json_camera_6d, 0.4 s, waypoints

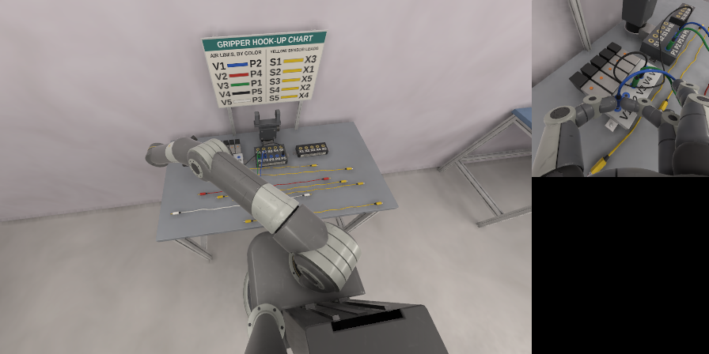R -287 -118 1033, 60 -9 80, 66 63 -42, 4, tips 0 -18 160, 30 94 176, 0 10 162, -30 93 177. Base. Camera 1763, 0 -52 -86
{"arm": {"position": [-0.287, -0.118, 1.033], "rotation": [0.462, -0.771, -0.438, 0.655, 0.630, -0.417], "gripper": 0.004, "thumb": [0.000, -0.018, 0.160], "index": [0.030, 0.094, 0.176], "middle": [0.000, 0.010, 0.162], "ring": [-0.030, 0.093, 0.177]}, "base": [0.000, 0.000, 0.000]}

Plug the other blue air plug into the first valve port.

{"arm": {"position": [-0.288, -0.115, 1.037], "rotation": [0.417, -0.752, -0.511, 0.653, 0.639, -0.406], "gripper": 0.000, "thumb": [0.000, -0.007, 0.153], "index": [0.030, 0.094, 0.176], "middle": [0.000, -0.006, 0.152], "ring": [-0.030, 0.094, 0.176]}, "base": [0.000, 0.000, 0.000]}
